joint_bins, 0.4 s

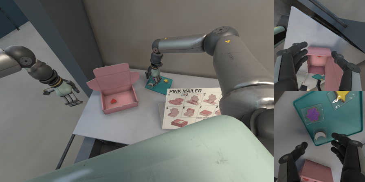R joints 90 35 -119 74 -60 7 -80, 605 -296 75, 2 1 -100, -86 -51 -2, 67, tips 0 -43 145, 23 42 146, 0 41 146, -23 41 146. L joints 96 47 -106 100 -71 9 -37, 532 229 188, -1 -17 -99, 100 -1 -1, 67, tips 0 44 145, 23 -41 147, 0 -41 147, -23 -41 147. Torso joints 799. Base. Head -17 56. Camera 124 -20 733, 53 -16 -83, -30 -96 0

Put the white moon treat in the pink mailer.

114 131 126 121 147 122 121 137 128 128 128 128 128 128 128 128 128 128 128 128 128 128 128 128 128 128 128 137 128 128 128 128 128 128 128 128 128 128 128 128 128 128 128 128 128 128
